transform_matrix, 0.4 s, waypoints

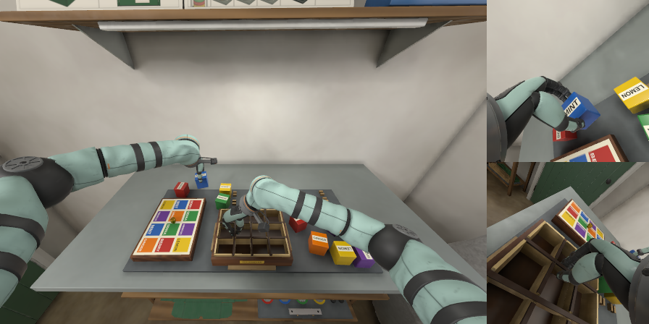R 473 58 46, -2 -3 -100, 8 100 -3, 3, tips 13 29 105, 20 43 106, 6 46 105. L 667 212 122, 0 0 -100, -97 -24 0, 42, tips 13 -10 105, 20 -65 105, 6 -65 106. Base. Camera 160 6 538, 83 5 -56, 6 -100 -1
right matrix: -0.997 0.081 -0.019 0.473 0.081 0.996 -0.033 0.058 0.016 -0.035 -0.999 0.046; gripper: 0.003; thumb: 0.013 0.029 0.105; index: 0.020 0.043 0.106; middle: 0.006 0.046 0.105
left matrix: 0.241 -0.970 -0.002 0.667 -0.970 -0.241 -0.003 0.212 0.002 0.002 -1.000 0.122; gripper: 0.042; thumb: 0.013 -0.010 0.105; index: 0.020 -0.065 0.105; middle: 0.006 -0.065 0.106
base: 0.000 0.000 0.000

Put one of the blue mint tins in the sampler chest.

right matrix: -0.997 0.081 -0.018 0.474 0.082 0.996 -0.033 0.058 0.015 -0.035 -0.999 0.068; gripper: 0.011; thumb: 0.013 0.024 0.105; index: 0.020 0.051 0.106; middle: 0.005 0.052 0.105
left matrix: 0.096 -0.995 0.006 0.650 -0.995 -0.096 -0.004 0.201 0.004 -0.005 -1.000 0.135; gripper: 0.028; thumb: 0.012 -0.016 0.104; index: 0.019 -0.063 0.105; middle: 0.006 -0.062 0.105
